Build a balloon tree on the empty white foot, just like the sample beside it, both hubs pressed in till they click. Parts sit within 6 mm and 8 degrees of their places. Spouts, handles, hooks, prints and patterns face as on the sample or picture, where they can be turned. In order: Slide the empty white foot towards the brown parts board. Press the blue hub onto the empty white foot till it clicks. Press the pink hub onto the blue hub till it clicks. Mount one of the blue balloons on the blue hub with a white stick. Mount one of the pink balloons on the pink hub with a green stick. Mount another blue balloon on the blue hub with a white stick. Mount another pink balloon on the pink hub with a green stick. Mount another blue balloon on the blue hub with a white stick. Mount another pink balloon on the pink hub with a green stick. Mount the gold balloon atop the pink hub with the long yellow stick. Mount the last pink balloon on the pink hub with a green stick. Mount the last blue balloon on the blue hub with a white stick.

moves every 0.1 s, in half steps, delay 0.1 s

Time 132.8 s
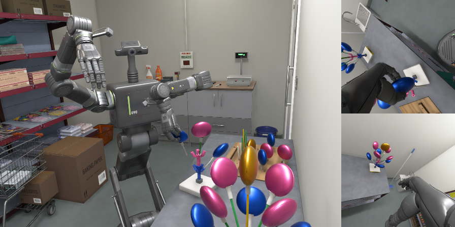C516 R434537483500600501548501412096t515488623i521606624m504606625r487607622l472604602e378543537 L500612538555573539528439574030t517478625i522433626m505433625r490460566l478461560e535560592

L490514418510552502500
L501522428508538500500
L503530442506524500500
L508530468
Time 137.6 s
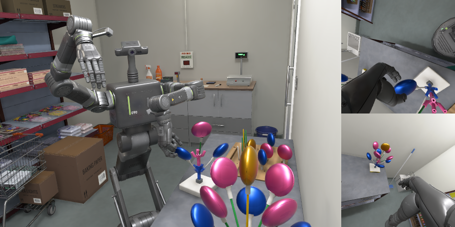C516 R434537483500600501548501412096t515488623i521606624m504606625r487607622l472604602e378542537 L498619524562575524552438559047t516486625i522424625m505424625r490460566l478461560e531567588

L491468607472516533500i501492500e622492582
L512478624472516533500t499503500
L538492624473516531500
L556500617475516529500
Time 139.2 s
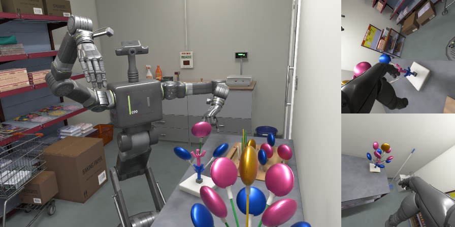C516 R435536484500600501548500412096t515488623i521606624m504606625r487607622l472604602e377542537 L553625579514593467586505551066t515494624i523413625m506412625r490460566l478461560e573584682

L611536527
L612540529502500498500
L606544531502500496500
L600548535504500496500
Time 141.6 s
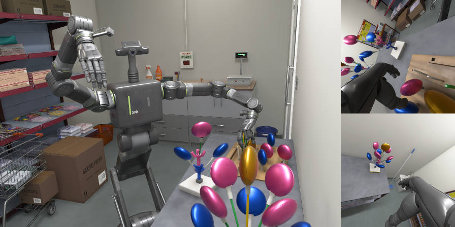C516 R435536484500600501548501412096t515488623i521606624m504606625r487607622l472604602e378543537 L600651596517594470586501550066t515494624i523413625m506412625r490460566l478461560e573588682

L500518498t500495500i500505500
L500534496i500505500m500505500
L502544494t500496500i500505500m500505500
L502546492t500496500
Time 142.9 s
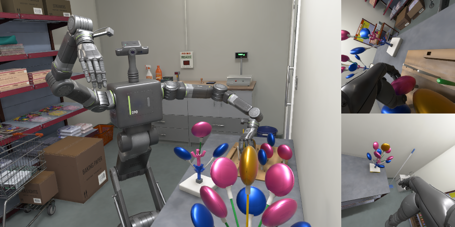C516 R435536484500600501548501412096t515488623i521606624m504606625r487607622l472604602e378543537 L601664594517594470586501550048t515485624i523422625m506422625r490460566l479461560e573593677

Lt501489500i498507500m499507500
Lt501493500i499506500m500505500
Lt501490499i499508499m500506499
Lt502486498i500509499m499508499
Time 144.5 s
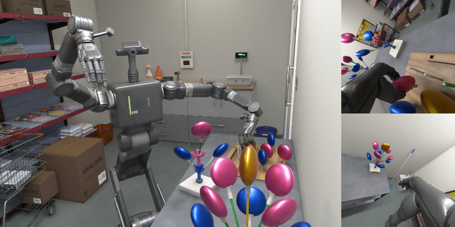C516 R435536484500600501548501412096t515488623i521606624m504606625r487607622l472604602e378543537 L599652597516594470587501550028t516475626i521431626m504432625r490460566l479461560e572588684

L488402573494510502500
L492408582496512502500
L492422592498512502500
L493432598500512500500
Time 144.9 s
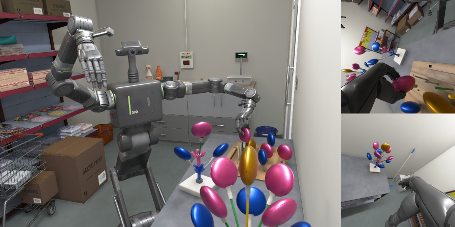C516 R435536484500600501548500412096t515488623i521606624m504606625r487607622l472604602e378543537 L597633611513593465590504543028t516475626i521431626m504432625r490460566l479461560e567581696

L493448606502510500500e463478566
L497464612504508500500e463486560
L511484612508504498500
L527498603510502496500
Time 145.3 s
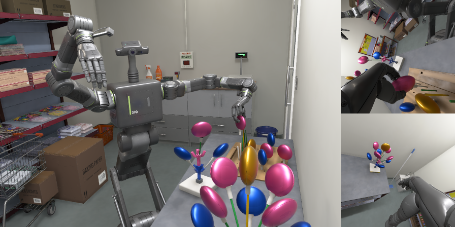C516 R435536484500600501548500412096t515488623i521606624m504606625r487607622l472604602e378542537 L597624632511593465592503538028t516475626i521431626m504432625r490460566l479461560e560578708

L544506574508498498500
L554510543506496498500
L543516518
L524518505
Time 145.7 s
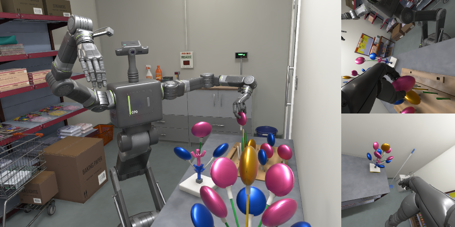C516 R435536484500600500548500412096t515488623i521606624m504606625r487607622l472604602e378543537 L605626646514594470592499539028t516475626i521431626m504432625r490460566l479461560e560578708

L508512500502500500500
hold
hold
hold
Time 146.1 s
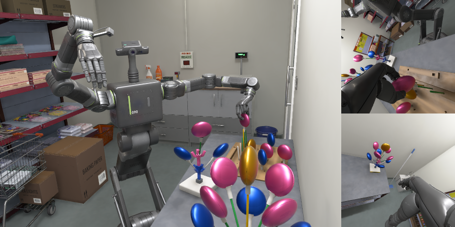C516 R435536484500600500548500412096t515488623i521606624m504606625r487607622l472604602e378543537 L608628646514595470592499539028t516475626i521431626m504432625r490460566l479461560e561578707

hold
L500502498
L500506498
L500506498
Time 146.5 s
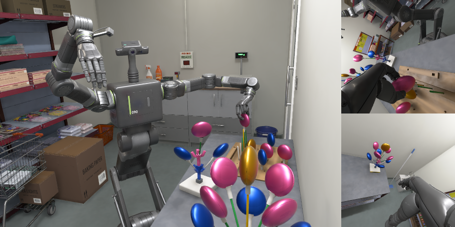C516 R435536484500600500548500412096t515488623i521606624m504606625r487607622l472604602e378543537 L608629646514595471592499539028t516475626i521431626m504432625r490460566l479461560e561578706

L498504498
L498506498
L498508498
L502506498
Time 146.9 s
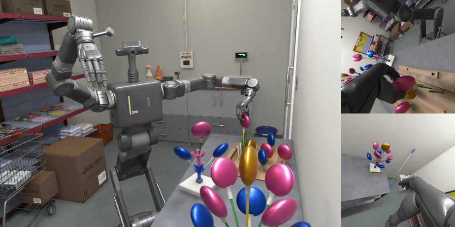C516 R435536484500600500548500412096t515488623i521606624m504606625r487607622l472604602e378543537 L608631646514595471592499539028t516475626i521431626m504432625r490460566l479461560e561578706

L506502498
L508500496500500498500
L512500491
L514500491
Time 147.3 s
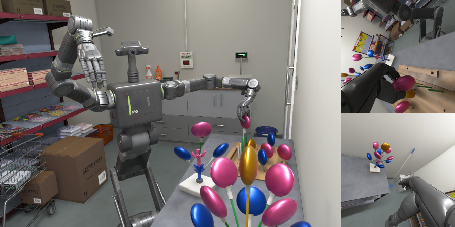C516 R435536484500600500548500412096t515488623i521606624m504606625r487607622l472604602e378543537 L610631645514594470592498539028t516475626i521431626m504433625r490460566l479461560e562579705

L514500491
L508504496502500498500
L502508496
L500512496506500502500
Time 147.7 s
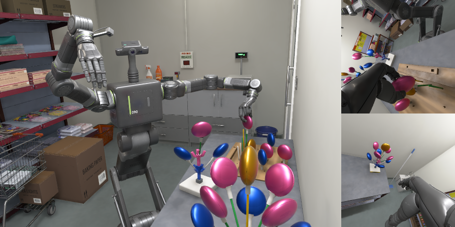C516 R435536484500600500548500412096t515488623i521606624m504606625r487607622l472604602e378543537 L612631644515594471592498539028t516475626i521431626m504433625r490460566l479461560e564579703

L502516494510500504500
L502520494510500504500
L500520496
hold
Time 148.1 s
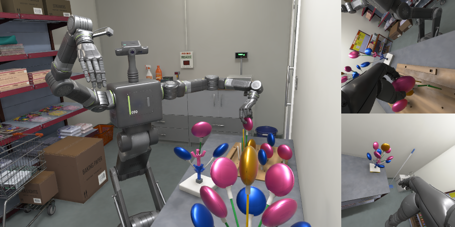C516 R435536484500600500548500412096t515488623i521606624m504606625r487607622l472604602e378543537 L612634643513596475592498539030t516477626i521431626m504432625r490460566l479461560e565580700

hold
Lt500492497i500501499m500499500
Lt499492496m501498500
hold
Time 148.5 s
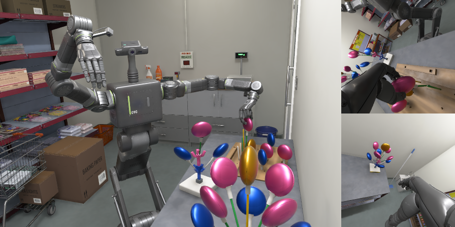C516 R435536484500600500548500412096t515488623i521606624m504606625r487607622l472604602e378543537 L612635644513596475592498539034t514477625i521428626m504429626r490460566l479461560e565580700

L500498500t501486495i499506498m501502499
L500486500t503482495i499510498m500506499
L498468498t503481496i499510498m500508499
L498450496
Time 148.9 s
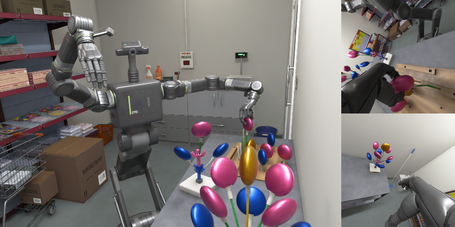C516 R435536484500600500548500412096t515488623i521606624m504606625r487607622l472604602e378543537 L612633644513596476592498539033t514475623i521427625m504428626r490460566l479461560e565580700

L484440491498502502500
L457442484498506508500i501507500m500506498
L431446473499510512500m499509497
L414446462497512514500m499511497
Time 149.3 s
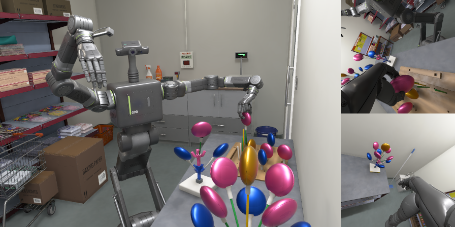C516 R435536484500600500548500412096t515488623i521606624m504606625r487607622l472604602e378543537 L605622641508596474593502536033t515474624i522426626m504427627r490460566l479461560e564579702

L408444454497512514500i500509499m500511497
L409442448497510514500m501510497
L413442442499510514500
L417440436497508514500
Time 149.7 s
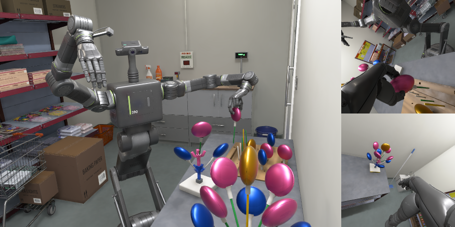C516 R435536484500600500548500412096t515488623i521606624m504606625r487607622l472604602e378543537 L588612631498596473595511529033t515474624i522426627m503427627r490460566l479461560e564579703

L421440432497508512500
L425440430497508512500
L428442425497510512500
L432440421497508512500
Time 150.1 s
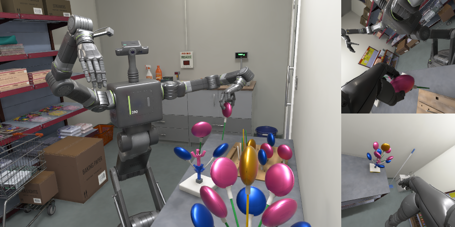C516 R435536484500600500548500412096t515488623i521606624m504606625r487607622l472604602e378542537 L575602619489595471595518524033t515474624i522426627m503427627r490460566l479461560e566579699

L438442415494508510500
L442444411495508512500
L447448406495508512500
L455450402495508512500e525496403
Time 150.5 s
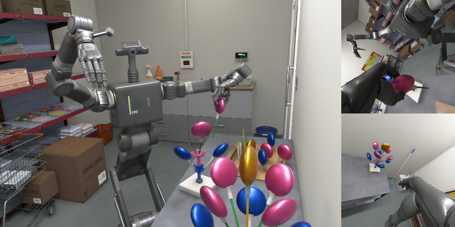C516 R435536484500600500548500412096t515488623i521606624m504606625r487607622l472604602e378542537 L563591603480593470595526518033t515474624i522426627m503427627r490460566l479461560e572581686

L465454396493508512500
L475458393493508512500
L485466391491508514500
L495474388491508514500
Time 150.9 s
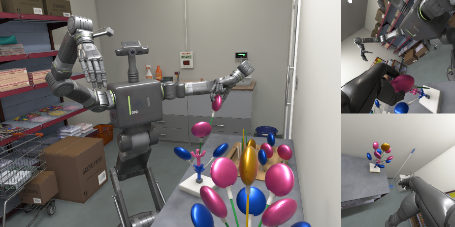C516 R435536484500600501548500412096t515488623i521606624m504606625r487607622l472604602e378543537 L556582579469589467593536511033t515474624i522426627m503427627r490460566l479461560e576581659

L503490388491508512500e488494384
L511504391492504508500e482490387
L514518407494502502500e478496409
L511532431e481502435
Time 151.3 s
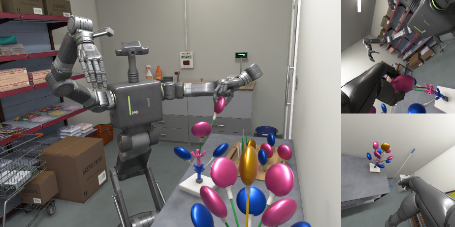C516 R435537483500600501548501412096t515488623i521606624m504606625r487607622l472604602e378543537 L558582558462585465590542505033t515474624i522426627m503427627r490460566l479461560e573579638

L504540458
L497536482
L494522496
hold
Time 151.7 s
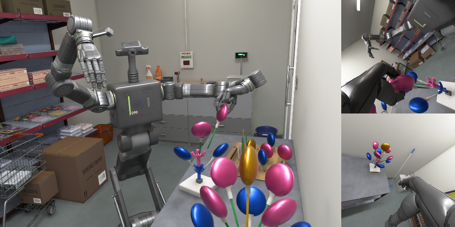C516 R435536484500600501548501412096t515488623i521606624m504606625r487607622l472604602e378543537 L558589552463585464591542505033t515474624i522426627m503427627r490460566l479461560e571582633

hold
hold
hold
hold
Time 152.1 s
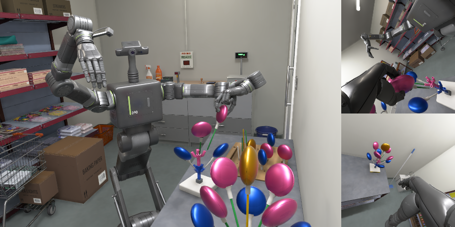C516 R435536484500600501548501412096t515488623i521606624m504606625r487607622l472604602e378543537 L558589552463585464591542505033t515474624i522426627m503427627r490460566l479461560e572582634

hold
L500498504
hold
hold
hold
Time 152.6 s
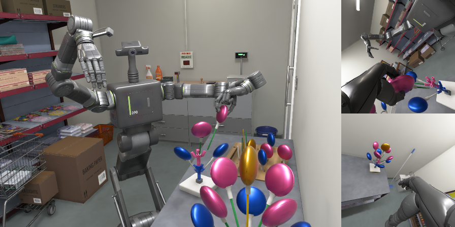C516 R435536484500600501548501412096t515488623i521606624m504606625r487607622l472604602e378543537 L558589552463585464591542505033t515474624i522426627m503427627r490460566l479461560e572582634

L492502508
L487504515
L485506517
L487504515
hold
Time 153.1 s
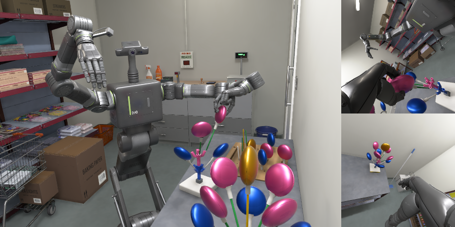C516 R435536484500600501548501412096t515488623i521606624m504606625r487607622l472604602e378543537 L556590554463586464591541505033t515474624i522426627m503427627r490460566l479461560e573583637

L496498504
hold
hold
L496498502
hold
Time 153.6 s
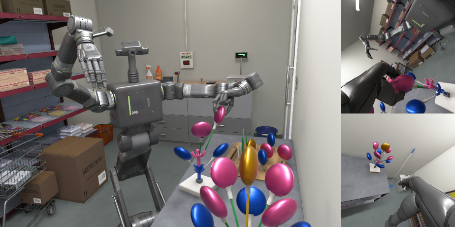C516 R435536484500600501548501412096t515488623i521606624m504606625r487607622l472604602e378543537 L555590555463585464591542505033t515474624i522426627m503427627r490460566l479461560e573584638

L496500502
L496502502
L494504500
L494506500
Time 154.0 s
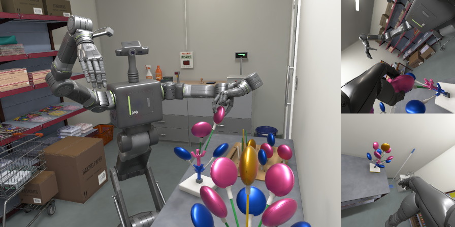C516 R435536484500600501548501412096t515488623i521606624m504606625r487607622l472604602e378543537 L555591555463585464591542505033t515474624i522426627m503427627r490460566l479461560e573584638

L496506500
L500506498500502502500
L504506496502504504500
L504508494502506506500
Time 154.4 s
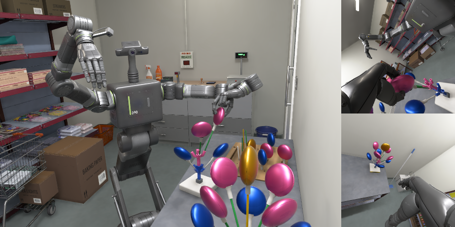C516 R435536484500600501548500412096t515488623i521606624m504606625r487607622l472604602e378543537 L555592554461585465590543504033t515474624i522426627m503427627r490460566l479461560e572585637

L504508492502504504500
L504508492502504504500
L502510494502504502500
L498512498
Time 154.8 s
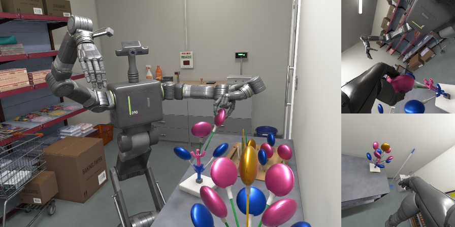C516 R435536484500600501548501412096t515488623i521606624m504606625r487607622l472604602e378543537 L556594553458584467589546502033t515474624i522426627m503427627r490460566l479461560e571585633

L494514500
L492514500
L490514500
L490514500
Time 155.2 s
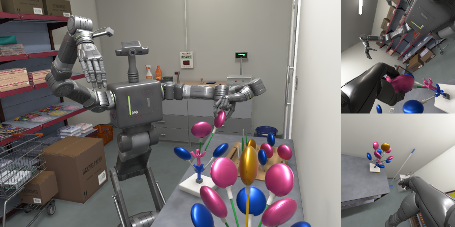C516 R435536484500600501548501412096t515488623i521606624m504606625r487607622l472604602e378543537 L555596553457584467589546502033t515474624i522426627m503427627r490460566l479461560e571586633

L492512500
L494510500
L494510500
L498498502500500500500
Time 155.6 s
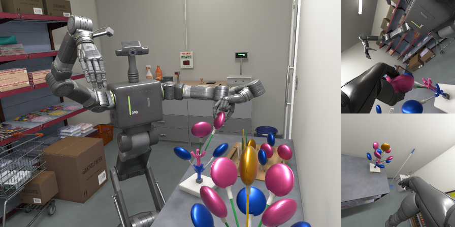C516 R435536484500600501548500412096t515488623i521606624m504606625r487607622l472604602e378543537 L555597553457584467589546501033t514474624i522426627m503427627r490460566l479461560e571587633

hold
L498498500
hold
hold
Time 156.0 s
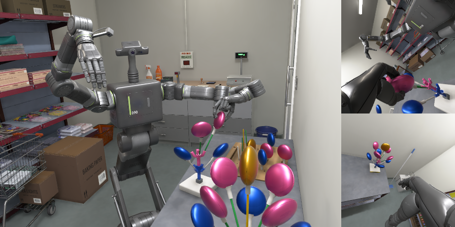C516 R435536484500600501548501412096t515488623i521606624m504606625r487607622l472604602e378543537 L555597552457584467589546501033t515474624i522426627m503427627r490460566l479461560e571587633

hold
L498498502502500500500t501485497i500507499m500508498
L500496502t500494499i500503500m500504499
Lt500501500i500499500m500499500
L500494502i500499500
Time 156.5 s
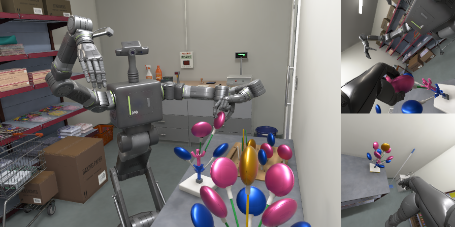C516 R435536484500600501548501412096t515488623i521606624m504606625r487607622l472604602e378543537 L555597552457585468589546502035t514476624i523425627m503427627r490460566l479461560e571587633

L504484504t500501500i500498500m500498500
L510470508t500502500i500498500m500498500
L517462515502498498500t500504500i499495500m500496500
L521462527508496498500t500510500i500492499m501492499
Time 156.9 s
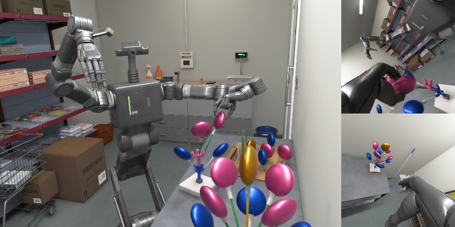C516 R435536484500600501548501412096t515488623i521606624m504606625r487607622l472604602e378543537 L557593554458585468589545502040t514478624i522422627m503424627r490460566l479461560e571585632

L524470547520492495500t500515500i501490498m502488498
L525482567534488490500m502491499
L528494583543482486500
L532500587547480486500t501503500m501499500e515474553
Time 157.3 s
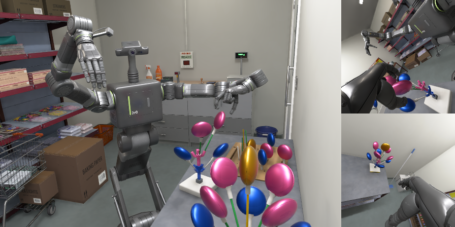C516 R435536484500600501548501412096t515488623i521606624m504606625r487607622l472604602e378543537 L562589565465592482591538517065t514492624i523412625m505412625r490460566l479461560e573581639

L534504584549476484500
L534508574549474484500
L533514560549470482500
L532516546547468482500
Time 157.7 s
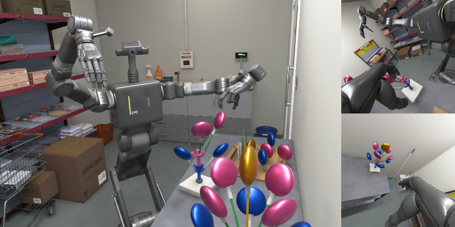C516 R435536484500600501548500412096t515488623i521606624m504606625r487607622l472604602e378543537 L570591581475597508588519543066t515494624i523412625m506412625r490460566l479461560e575577648

L534520532545468480500
L533524518543466478500
L530528505541464478500
L530530495539462476500
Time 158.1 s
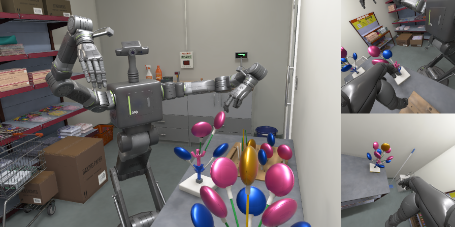C516 R435536484500600501548501412096t515488623i521606624m504606625r487607622l472604602e378543537 L577596586484593532576491564066t515494624i523412625m506412625r490460566l479461560e575575649

L529532485537462476500
L529536479535460476500
L531538474531460474500
L531538474529458473500e492488462
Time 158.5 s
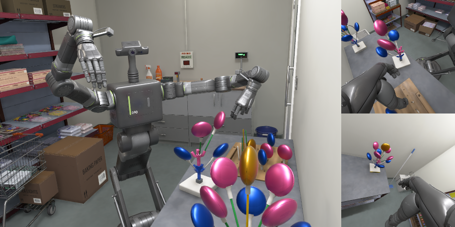C516 R435536484500600501548501412096t515488623i521606624m504606625r487607622l472604602e378543537 L583603583486585550554464576066t515494624i523412625m506412625r490460566l479461560e574574642

L531540474529458473500e488492465
L533542476527456473500e488496463
L533544478523456471500e490500466
L535544480521454469500
